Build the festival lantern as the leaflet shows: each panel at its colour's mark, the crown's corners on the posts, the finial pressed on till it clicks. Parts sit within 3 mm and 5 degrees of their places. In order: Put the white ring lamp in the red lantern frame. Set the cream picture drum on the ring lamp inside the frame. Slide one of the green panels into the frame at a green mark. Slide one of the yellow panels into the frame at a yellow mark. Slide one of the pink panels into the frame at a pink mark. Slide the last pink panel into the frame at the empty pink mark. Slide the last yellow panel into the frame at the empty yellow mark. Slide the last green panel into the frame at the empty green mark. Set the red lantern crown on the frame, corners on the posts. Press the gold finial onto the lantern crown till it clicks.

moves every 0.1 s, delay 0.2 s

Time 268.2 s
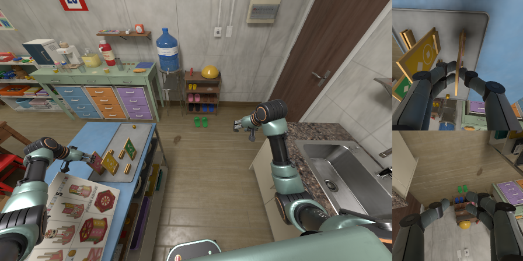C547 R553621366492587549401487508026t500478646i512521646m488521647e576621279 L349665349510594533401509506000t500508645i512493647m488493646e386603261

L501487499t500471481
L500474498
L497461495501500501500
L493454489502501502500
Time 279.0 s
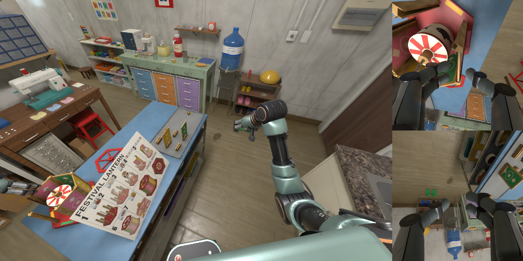C547 R553621367492587549401487508026t500478646i512521646m488521647e576621279 L316650307521594528406512531026t500522645i512479646m488479647e366587241

hold
hold
B500499496
B501495484
B502489467
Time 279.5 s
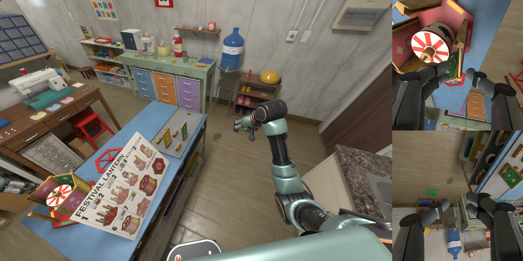C547 R553621367492587549401487508026t500478646i512521646m488521647e576621279 L316649306522594528406512532027t500522645i512479646m488479647e366586241

B503483451
B504480441
B504478434
B504478433
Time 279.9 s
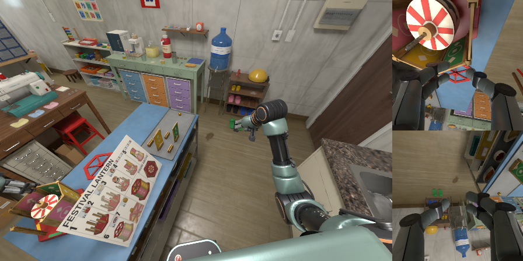C547 R554621367493587549401487508026t500478646i512521646m488521647e578621279 L316649307522594528406512532027t500522645i512479646m488479647e366586241

B503478435
B503482445
B502486457
B502492475
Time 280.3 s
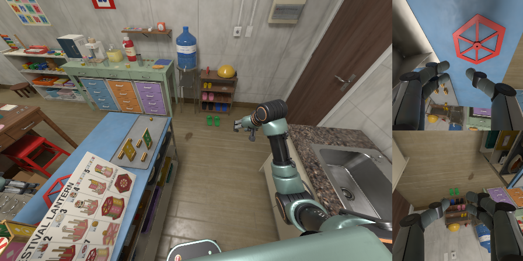C547 R553621366492587549401487508026t500478646i512521646m488521647e578621277 L316648306522594528406512532027t500522645i512479646m488479647e366586243

hold
hold
hold
hold
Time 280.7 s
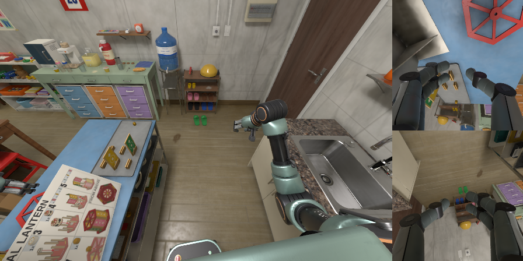C547 R553621366492587549401486508026t500478646i512521646m488521647e576621279 L315648306521594528406512532027t500522645i512479646m488479647e365586240

hold
hold
hold
hold
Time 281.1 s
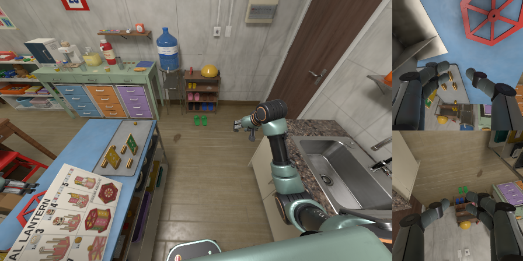C547 R553621367492587549401487508026t500478646i512521646m488521647e576621279 L316649307522594528406512532027t500522645i512479646m488479647e366586241

hold
hold
L505495508501499501500
L509491518502498503500
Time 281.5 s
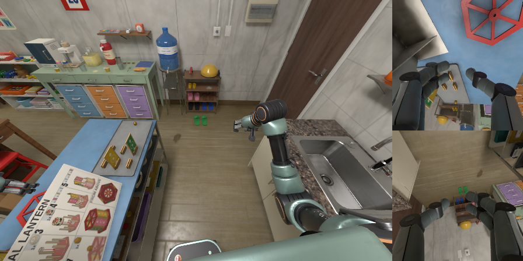C547 R553621367492587549401487508026t500478646i512521646m488521647e576621279 L316649306522594528406512532027t500522645i512479646m488479647e366586241

L513487529503497504500
L515484535504497505500
L519484541504496505500
L522486543504495505500
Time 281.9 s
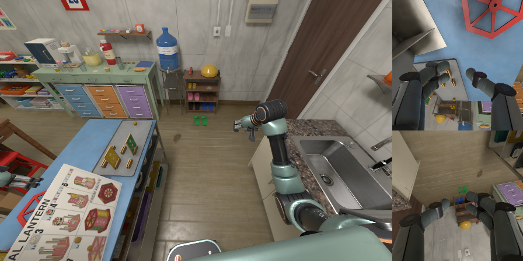C547 R553621367492587549401487508026t500478646i512521646m488521647e576621279 L320644318516593532404506528027t500522645i512479646m488479647e367588242

L527489542504495503500
L530492540504495502500
L535495538503495501500
L538498535502495500500
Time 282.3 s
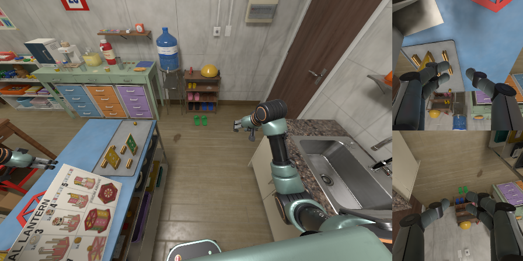C547 R553621367492587549401487508026t500478646i512521646m488521647e576621279 L330640336508592538402500521027t500522645i512479646m488479647e371593249

L542501531501495499500
L543503526500495498500
L546506522498496497500
L546510518497496496500
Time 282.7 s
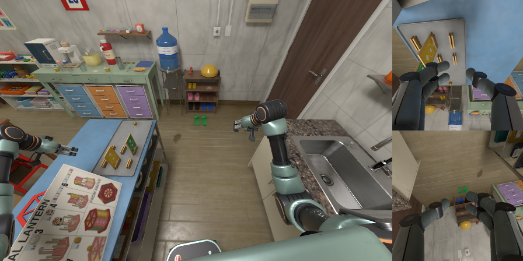C547 R553621366492587549401487508026t500478646i512521646m488521647e576621279 L345640349506592540401501515027t500522645i512479646m488479647e380599257

L543512514497496496500
L537512509496496496500
L528509506497497497500
L520506504498498498500
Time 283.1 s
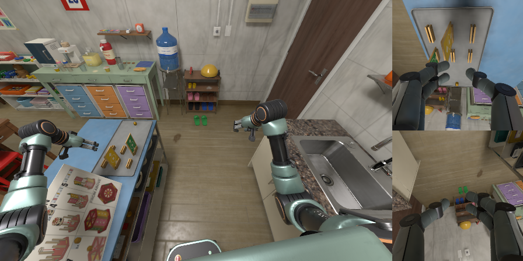C547 R553621366492587549401487508026t500478646i512521646m488521647e576621279 L364646356509593535401507508027t500522645i512479646m488479647e389605263

L510503500
L503500499
hold
hold
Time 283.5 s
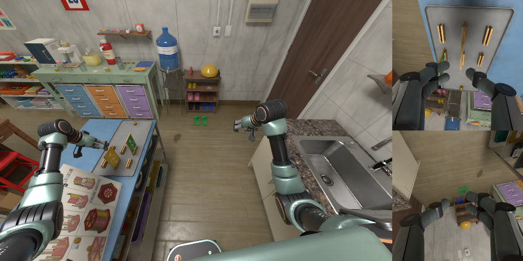C547 R553621366492587549401487508026t500478646i512521646m488521647e576621279 L369648358510594534401509506027t500522645i512479646m488479647e392607264

hold
hold
L500499499
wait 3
L500506499t500495500i500504500m500505500
L499515498
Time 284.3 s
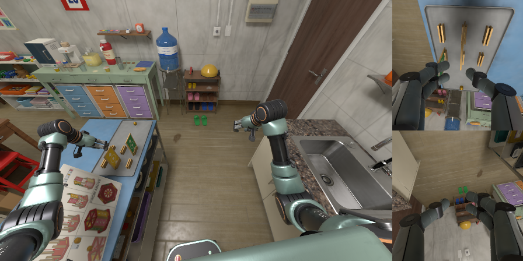C547 R553621366492587549401487508026t500478646i512521646m488521647e576621279 L369648358510593534401509506027t500522645i512479646m488479647e392606265

L499523498t500495500i500504500m500505500
L499526498t500497499m500502499
L500524498t500492497i500506498m500507498
L501519498t500498500i500501500m500502500
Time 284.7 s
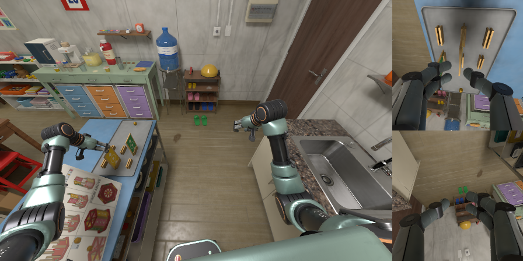C547 R553621366492587549401487508026t500478646i512521646m488521647e576621279 L369655358511594534401509506017t500517645i512483646m488484647e393608264

L501514499t500495499i500504499m500504499
L501511499t500504502i500499501m500497501
L500505499
hold
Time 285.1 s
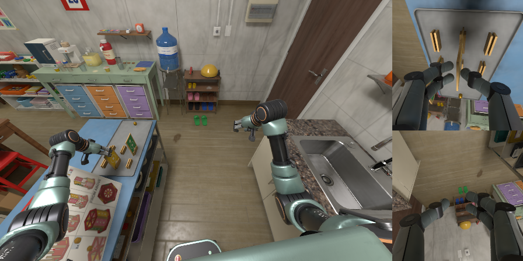C547 R553621366492587549401487508026t500478646i512521646m488521647e576621279 L369664358511594534401509506009t500513644i512486646m488487646e395609265

hold
Lt500496500i500503500m500504500
Lt500495500i500504500
Lt500494500i500504500m500505500
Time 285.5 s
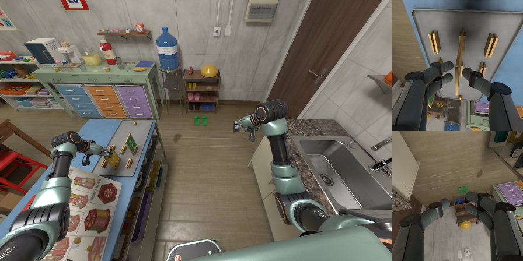C547 R553621366492587549401487508026t500478646i512521646m488521647e576621279 L369665358510593534401509506014t500516646i512485646m488485646e395609265

Lt500495500i500504500m500505500
Lt500495500i500504500m500505500
Lt500495500i500504500m500505500
Lt500499500i500505500m500500499
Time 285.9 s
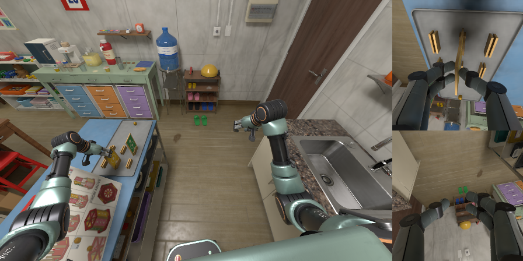C547 R553621366492587549401487508026t500478646i512521646m488521647e576621279 L369665358510594534401509506003t500510646i512490646m488491647e395609264

L501499499t500493496i500505498m500505497
Lt500481489i500513493m500515493
Lt500471481i500521488m500523488
Lt500470480i500523487m500524487
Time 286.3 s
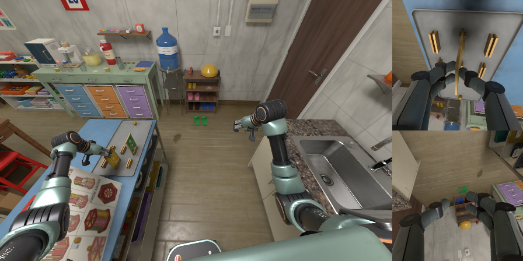C547 R553621366492587549401487508026t500478646i512521646m488521647e576621279 L369665358510594534401509506000t500508645i512492646m488492646e395609265

Li500522488
hold
Lt500472481
hold
L500497499
L500487499
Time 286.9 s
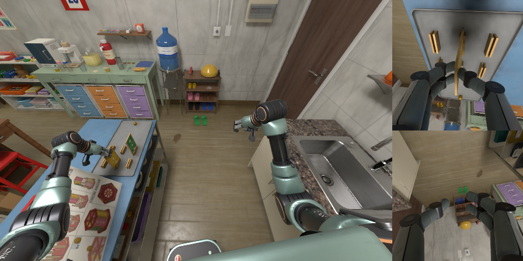C547 R553621366492587549401487508026t500478646i512521646m488521647e576621279 L369665358510594534401509506000t500507644i512492646m488492646e395609265

L501475499
L501461499500499500500
L501450499501498500500
L502444500502495500500
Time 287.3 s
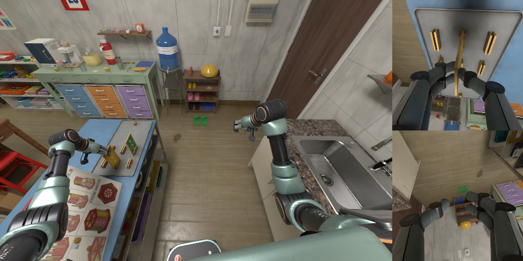C547 R553621366492587549401487508026t500478646i512521646m488521647e576621279 L369655358510594534401509505000t500507644i512492646m488492646e393608264

L503444500503491500500
L503442501503490500500
L503442501503489500500
L503446501503490500500
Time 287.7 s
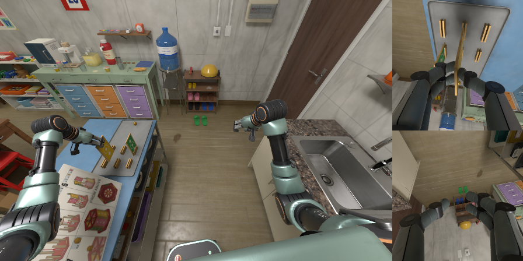C547 R553621366492587549401487508026t500478646i512521646m488521647e576621279 L369632358506592538400508495000t500507644i512492646m488492646e389604264

L502453501503491500500
L502463501503493500500
L502475500502496500500
L501487499501498500500
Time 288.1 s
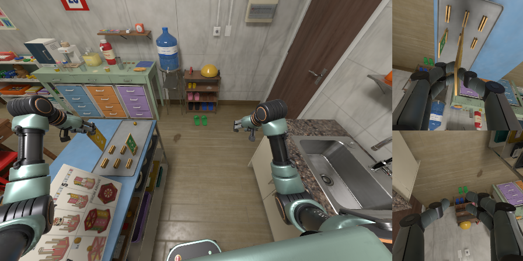C547 R553621366492587549401487508026t500478646i512521646m488521647e576621279 L370613359501591543402509483000t500507644i512492646m488492646e387600268

Lt500472482i500523487m500524487
hold
hold
hold
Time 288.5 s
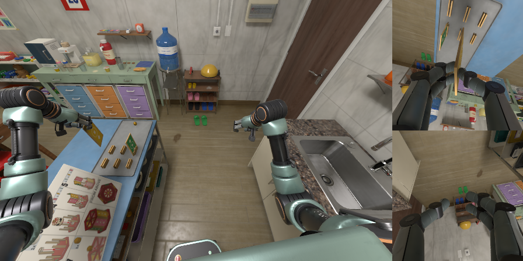C547 R553621366492587549401487508026t500478646i512521646m488521647e576621279 L370609359499590544402509480000t500507644i512492646m488492646e387599269

hold
B500500505
B501501515
B501502526
B502503537
B502503546
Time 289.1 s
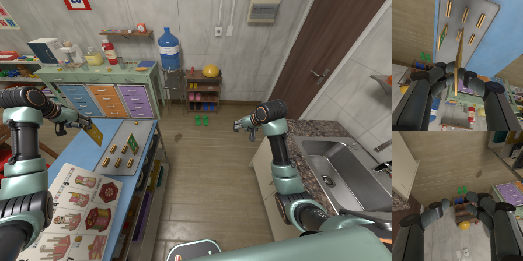C547 R553621366492587549401486508026t500478646i512521646m488521647e574621280 L370609359499590544402509480000t500507644i512492646m488492646e386599267

B503504555
B503504562
B503505569
B503505575
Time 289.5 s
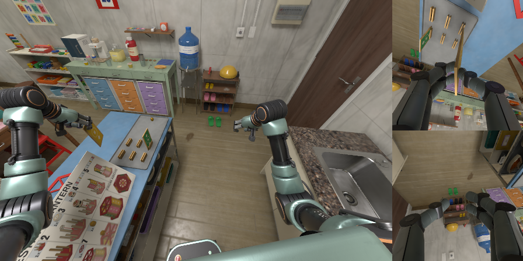C547 R553621366492587549401487508026t500478646i512521646m488521647e574621281 L370609359499590544402509480000t500507644i512492646m488492646e386599266

B504506578
B504506582
B504506582
L500499499 B503506582
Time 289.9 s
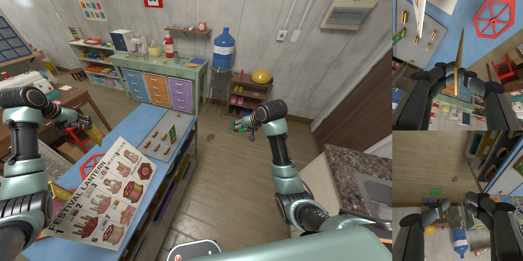C547 R553621366492587549401487508026t500478646i512521646m488521647e573621281 L370609359499590544402509480000t500507644i512492646m488492646e385599265

B503506580
B503505574
L501498498500500500500 B503505571
B503504563
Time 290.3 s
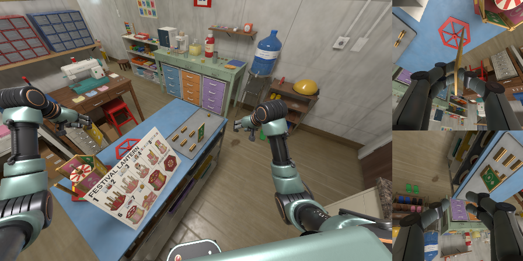C547 R553621366493587549401487508026t500478646i512521646m488521647e576621279 L370609359500590544402509480000t500507644i512492646m488492646e387599268

B503504555
B503503548
B502502537
B501502528
